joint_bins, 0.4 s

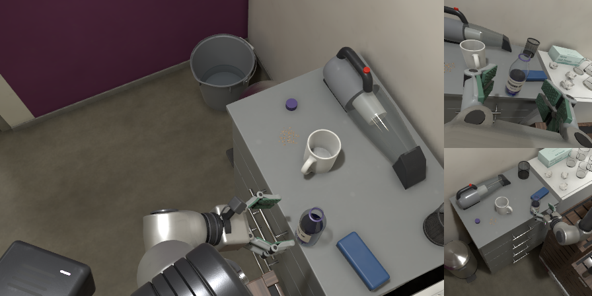R joints -102 29 135 -61 70 -15, 416 316 151, 87 -17 -46, -19 -98 -1, 86. Camera 226 86 1097, 15 42 -90, 91 -40 -4

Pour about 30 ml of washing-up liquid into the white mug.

163 141 141 84 112 152 196
